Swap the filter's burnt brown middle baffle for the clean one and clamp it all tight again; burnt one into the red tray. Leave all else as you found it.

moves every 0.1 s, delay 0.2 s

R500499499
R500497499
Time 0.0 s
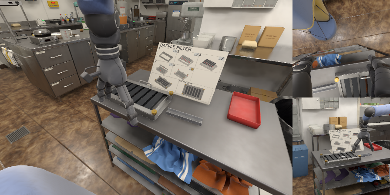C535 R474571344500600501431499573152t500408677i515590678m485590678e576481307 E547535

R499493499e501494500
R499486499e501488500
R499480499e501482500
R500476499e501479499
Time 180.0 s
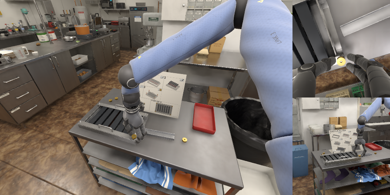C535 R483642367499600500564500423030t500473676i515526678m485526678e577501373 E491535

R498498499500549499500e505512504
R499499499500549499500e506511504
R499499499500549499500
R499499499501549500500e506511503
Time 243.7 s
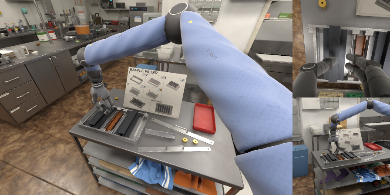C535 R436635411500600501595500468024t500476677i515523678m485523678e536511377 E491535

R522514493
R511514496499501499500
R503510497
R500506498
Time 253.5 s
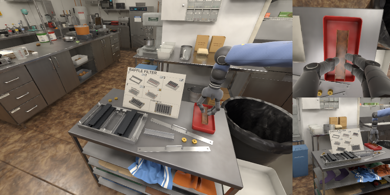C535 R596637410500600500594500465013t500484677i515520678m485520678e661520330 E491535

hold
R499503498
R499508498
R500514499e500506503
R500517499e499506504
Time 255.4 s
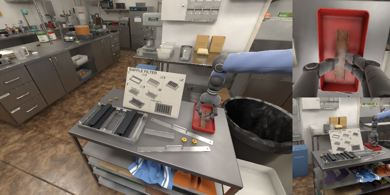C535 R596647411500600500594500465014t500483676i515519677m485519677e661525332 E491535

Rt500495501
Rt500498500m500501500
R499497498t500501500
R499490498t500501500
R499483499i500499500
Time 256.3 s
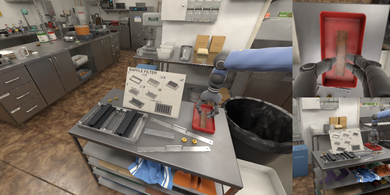C535 R596641411500600500594500465024t500476677i515522678m485523678e662523330 E491535

R499498499
hold
Ri500501500
Rt500491503i500510503m500509503
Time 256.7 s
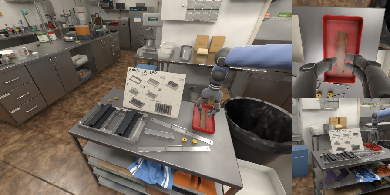C535 R596638411500600500594500465024t500476677i515522678m485523678e662522330 E491535

Rt500469507i500532506m500531506
Rt500450504i500551503m500551503
Rt500445497i500552498m500552498
Ri500538494m500539494
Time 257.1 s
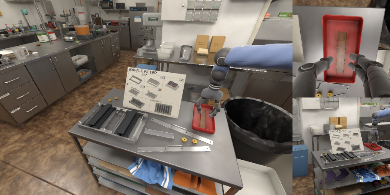C535 R596638410500600500594500465061t500457682i515541683m485541683e662522330 E491535

Rt500478494i500522495m500522495
Ri500510497m500510497
hold
R498498498t500504499i500497499m500497499
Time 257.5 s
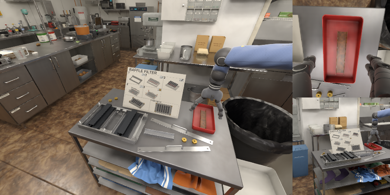C535 R596638410500600500594500465152t500409677i515590679m485589679e662522330 E491535

R495495495500502500500t500512500i500488500m500488500
R491492491500505500500t500512500i500488500
R486493486500509500500t500511500i500489500m500489500e501497498
R482496482500512500500t500508500i500489500m500489500
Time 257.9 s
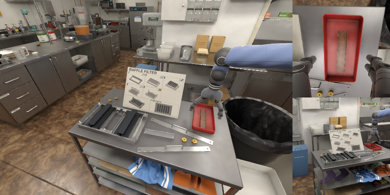C535 R594637409500600500592500462139t500418677i515580679m485580679e662522330 E491535

R479498481500513500500t500506500i500489500m500489500
R480499480500513500500t500505500i500489500m500489500
R480499480499513500500t500506500i500489500m500489500
R480499480499513500500t500507500i500489500m500489500
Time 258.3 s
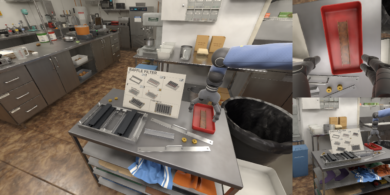C535 R588637403500600501585500448120t500426677i515568678m485569679e662521330 E491535

R479499480500513500500t500508500i500489500m500489500
R479498481500512501500t500509500i500489500m500489500e498499502
R479498481499512501500t500509499i500489498m500489498
R479498481499513500500t500509499i500488493m500488493
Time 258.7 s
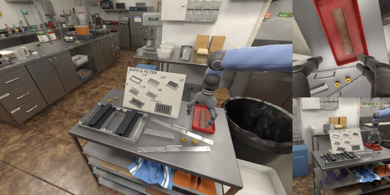C535 R578637394500600501572500431095t500436677i515554678m485554678e661521331 E491535

R478499481500513500500t500509500i500488488m500488488
R477499482500513500500t500509500i500487484m500487484
R477499484499514500500t500511495i500489488m500489488
R476498486499514500500t500512490i500491494m500491494e489497511
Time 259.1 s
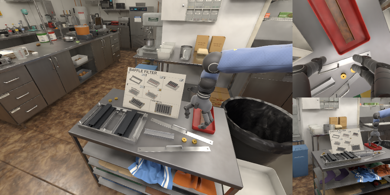C535 R571637388500600501560500420071t500446677i515539669m485539669e659520333 E491535

R475498488500514500500t500512485i500498498m500497498e489496511
R474498489500514500500t500512487i500497500m500497500e488497512
R474498491500513500500t500510492e485498514
R473499493500513500500t500504501i500498500m500498500e486497514
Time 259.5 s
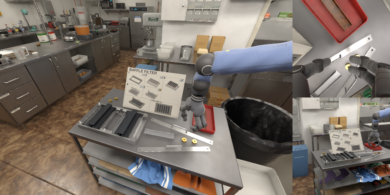C535 R560637382501600501540500408044t500463662i515530660m485530660e652518340 E491535

R472499494500513501500t500498505i500496499m500496499e483498515
R473499496499513501500t500498500i500500499m500500499
R473498497499513500500t500501496i500501500m500501500
R472498498500513500500
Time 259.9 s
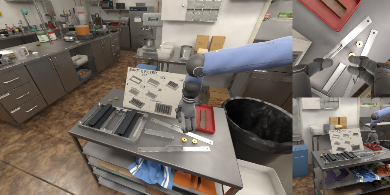C535 R550637380500600500524500403039t500466663i515527660m485527660e647517345 E491535

R472499497500513500500t500503498
R472499497500513500500e480499515
R473498498500513500500t500502500e480497514
R473499497500513500500e481497513
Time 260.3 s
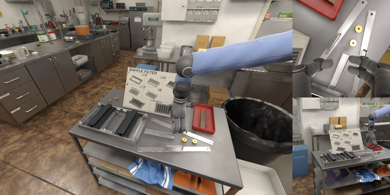C535 R539637379500600500505500400038t500468659i515528660m485528660e637516352 E491535

R473502497500513500500
R474506497500512500500
R478512498500510500500
R483517498500507501500
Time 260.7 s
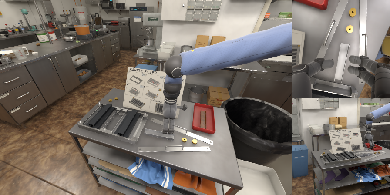C535 R526638379501600500484500401036t500470659i515528660m485528660e625514360 E491535

R489519498500505501500
R494516499501503500500
R497512499
R499506499
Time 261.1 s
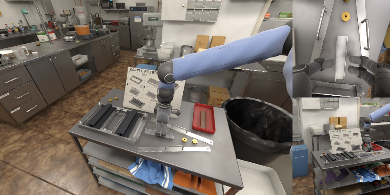C535 R522646379500600500476500403036t500470659i515529660m485528660e620519365 E491535

R500502498
hold
R499499499
hold
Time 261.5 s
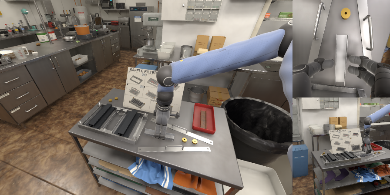C535 R521648378500600500475500403036t500470659i515529660m485528660e620521366 E491535

hold
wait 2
R494503501e496502503
R490508503e491505506
R490511503500499500500e493507506
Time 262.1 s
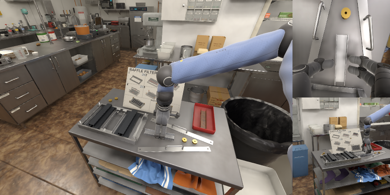C535 R521649379500600500475500403036t500470659i515529660m485528660e619521366 E491535

R493511501
R497507500
R499503499
hold
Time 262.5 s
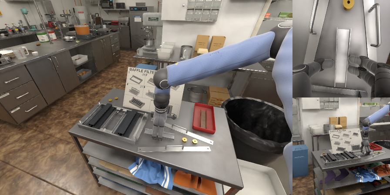C535 R518653380500600500476500403036t500470659i515529660m485528660e616522368 E491535

hold
Rt500504500i500496500m500496500
R499500499t500505500i500495500m500495500
Ri500495500m500495500
Rt500498500i500499500m500499500
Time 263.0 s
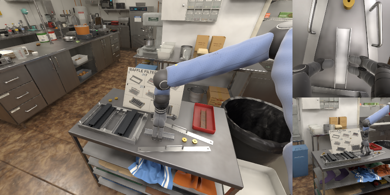C535 R518653380500600500476500403033t500472659i515527660m485527660e615523369 E491535

Rt500500499i500499499m500499499
Rt500502499i500498499m500498499
hold
Rt500503499i500498499m500498499
Rm500497499
Ri500497499
hold
R500498499i500498500
R499494499
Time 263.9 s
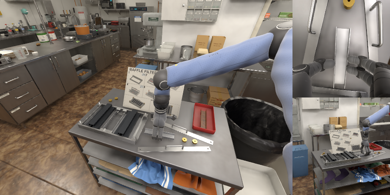C535 R518653380500600500476500403029t500473658i515524659m485524659e615523369 E491535

R499490499
R499485499t500504499i500497500m500497500
R499483499i500497499
R498482499t500505498i500496499m500496499
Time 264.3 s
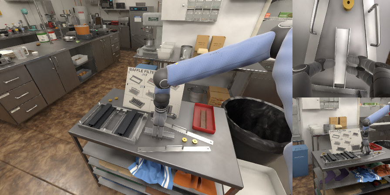C535 R518651380500600500476500403028t500473658i515524660m485524660e616522368 E491535

R497482499500499500500t500506498i500495498m500495498
R495482500500498500500e500489497
R494482501500497500500e496489498
R491481502499496500500e495489499
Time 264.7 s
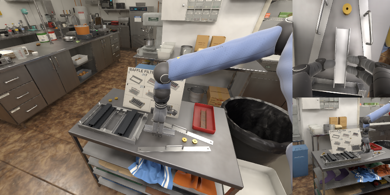C535 R517643380500600500478500403028t500473659i515524660m485524660e616517366 E491535

R489482503499494500500
R484484505500490500500
R478486506501487500500
R471491508500484500500
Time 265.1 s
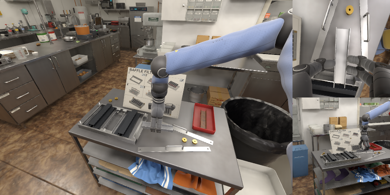C535 R514637382500600500484499401028t500473659i515524660m485524660e614514366 E491535

R467495510500481500500
R465498511500480500500e466495511
R464498511501479500500
R464498511501479500500
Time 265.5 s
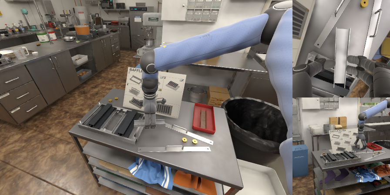C535 R500635386500600499513499401028t500473659i515524660m485524660e600510371 E491535

R464499511501479501500
R464499511501479501500
R464498511501479500500e465498507
R464498511500479500500e464495505
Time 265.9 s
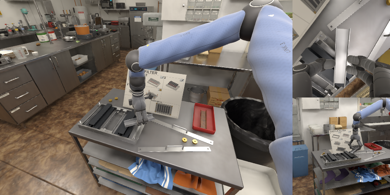C535 R487635391500600500539500408028t500473659i515524660m485524660e588509374 E491535

R464498511500479501500
R464498511501479501500
R464498512501478501500
R464498512501479500500
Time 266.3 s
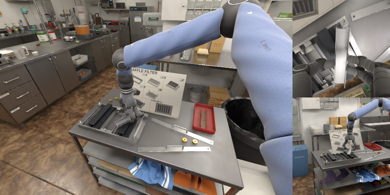C535 R471634396500600499568499427028t500473659i515524660m485524660e569506376 E491535

R464499511501479500500
R465500510501480501500
R467502510501481501500e465500499
R474508508501485501500
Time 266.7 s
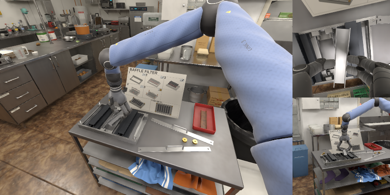C535 R456635401500600499587499451028t500473659i515524660m485524660e554506377 E491535

R481513506501489500500
R490516503501494500500
R495514500501497501500
R498510499
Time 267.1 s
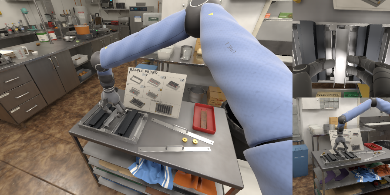C535 R448640404501600500594499467028t500473659i515524660m485524660e544508377 E491535

R499506499500500500500
R499502499500500500500
hold
hold
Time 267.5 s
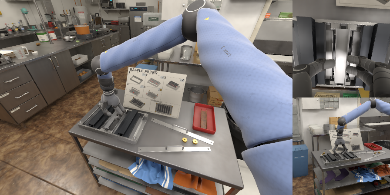C535 R447643404500600500595500468028t500473659i515524660m485524660e543510378 E491535

hold
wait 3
R500501498
R501503497
R502504498
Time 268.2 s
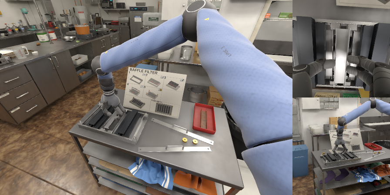C535 R447643404500600500595500468028t500473659i515524660m485524660e544510378 E491535

R500504499
R499506499
R499509498
R500510499
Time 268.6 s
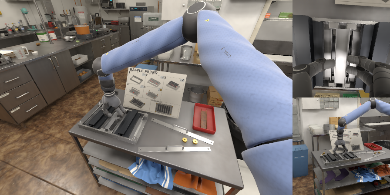C535 R448646404500600500595500468028t500473659i515524660m485524660e543512378 E491535

R500509499
R499506499
R499503499
hold
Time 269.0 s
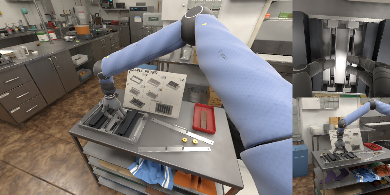C535 R448650404500600500595500468028t500473659i515524660m485524660e543514379 E491535

R500500499
hold
hold
Rt500504498i500497499m500497499
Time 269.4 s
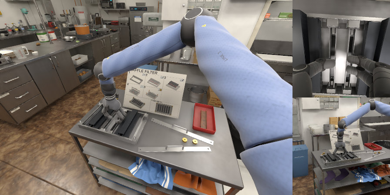C535 R448651404499600500595501468028t500473659i515524660m485524660e543515379 E491535

Rt500501500i500499500m500499500
Rt500499500i500501500m500501500
Rt500497500i500502500m500502500
Rt500496500i500504500m500504500
Rt500495500i500504500m500504500
Ri500504500m500504500
Rt500496501i500503500m500503500
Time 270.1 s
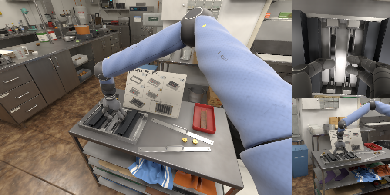C535 R448650404500600500595500468032t500472658i515526660m485526660e543515379 E491535

Rt500496501i500503500
Rt500496501m500502500
Rt500495501
hold
R498499499t500495502
R498494499m500499500
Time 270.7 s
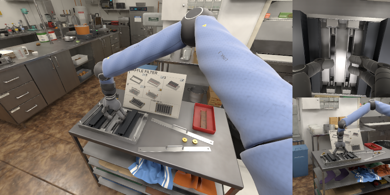C535 R448650404499600500595501468037t500470658i515529660m485529660e543515379 E491535

R498487499i500499500
R496480500t500501500
R494476502t500504499
R488477507
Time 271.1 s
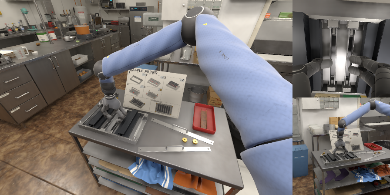C535 R448648404499600500595501468041t500465660i515530660m485529660e544513379 E491535

R482479513t500503499e479490494
R473486519e467498495
R466492524
R464497524
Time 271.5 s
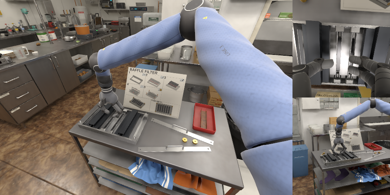C535 R444639408500600500595500468037t500469659i515529660m485529660e540508377 E491535

R468498522
R477500515
R486501510
R494503504
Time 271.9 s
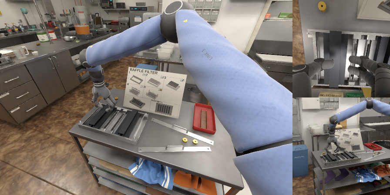C535 R429638418500600499595499467037t500470659i515529660m485529660e522512374 E491535

R498503501
R499502499501500500500
hold
hold
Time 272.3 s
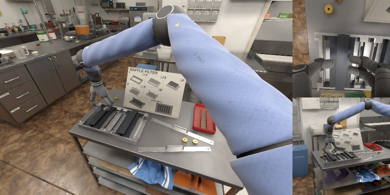C535 R427639420500600499595500467037t500470659i515529660m485529660e520513374 E491535

hold
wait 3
R498501494
R496504488
R495508483
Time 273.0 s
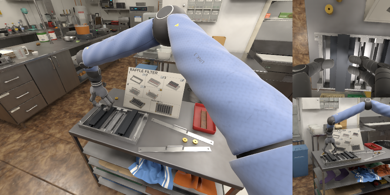C535 R427639420500600500595500467037t500470659i515529660m485529660e520513374 E491535

R495509482
R496509487
R498507494
R499505498
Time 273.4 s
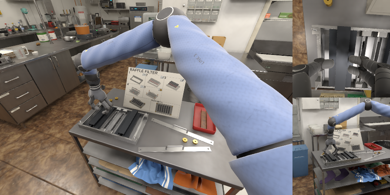C535 R425642415500600500595500467037t500470659i515529660m485529660e520515375 E491535

R500503499
hold
hold
hold
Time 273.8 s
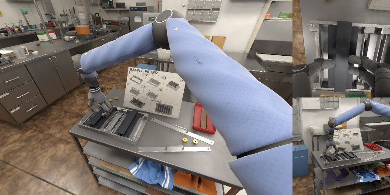C535 R425645414500600500595500467037t500470659i515529660m485529660e520516375 E491535

Rt500504500i500495500m500495500
hold
Rt500504500i500495500m500495500
Rt500498500i500499500m500499500
Rt500500499i500499499m500499499
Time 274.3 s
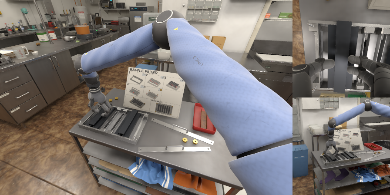C535 R425645414500600500595500467031t500472659i515526660m485526660e520516375 E491535

Rt500502499i500498499m500498499
Rt500502499
Rt500503499i500497499m500497499
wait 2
R500495498
R501491498t500503499
R506490496
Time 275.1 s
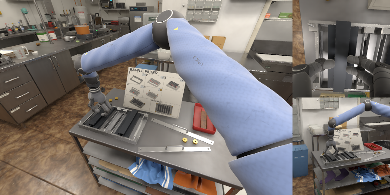C535 R425645414500600500595500467028t500473658i515524659m485523660e520516375 E491535

R513491493t500504499i500497500m500497500
R521494490m500496499
R525497488t500505498i500496499
R526499487i500495498m500495498
